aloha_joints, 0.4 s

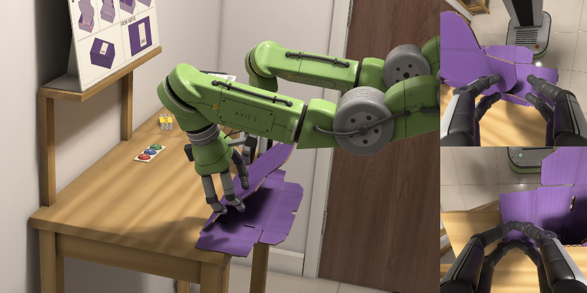R joints -1 -17 65 45 37 -114 -51, 486 -191 836, 1 0 -100, 1 100 0, 0, tips 19 -4 145, 18 5 145, -18 7 145, -18 -2 145. L joints 3 1 53 46 97 -165 -8, 463 138 903, -32 -34 -88, -11 94 -32, 43, tips 18 30 147, 18 -29 146, -18 -30 146, -18 30 147. Torso joints 765. Base. Camera 188 1383 1498, 22 -90 -36, -96 -26 6
[0.053, 0.013, 0.920, 0.798, 1.688, -2.880, -0.131, 0.34, 0.018, 0.030, 0.147, 0.018, -0.029, 0.146, -0.018, -0.030, 0.146, -0.018, 0.030, 0.147, -0.014, -0.298, 1.138, 0.787, 0.653, -1.986, -0.894, 0.00, 0.019, -0.004, 0.145, 0.018, 0.005, 0.145, -0.018, 0.007, 0.145, -0.018, -0.002, 0.145, 0.765, 0.000, 0.000, 0.000]

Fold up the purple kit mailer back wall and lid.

[-0.122, 0.065, 0.972, 0.696, 1.418, -2.881, -0.093, 0.33, 0.018, 0.030, 0.147, 0.018, -0.028, 0.147, -0.018, -0.030, 0.146, -0.018, 0.031, 0.147, -0.015, -0.287, 1.097, 0.778, 0.636, -1.940, -0.911, 0.00, 0.018, 0.022, 0.129, 0.018, -0.030, 0.120, -0.018, -0.029, 0.120, -0.018, 0.033, 0.119, 0.764, 0.000, 0.000, 0.000]
